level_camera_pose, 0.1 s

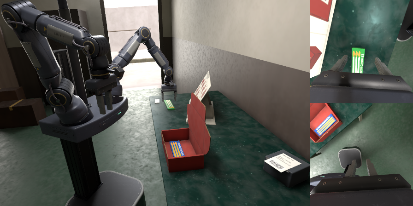R -197 273 656, 0 100 0, -43 0 -90, 30. L 79 535 1405, -1 100 0, -99 -1 -11, 85. Base. Camera 622, -2 37 93, 100 6 0
R451568414500600500457500410030 L520634601499600500401499489085 B500500500

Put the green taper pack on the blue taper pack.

L521635616499600500401499488085
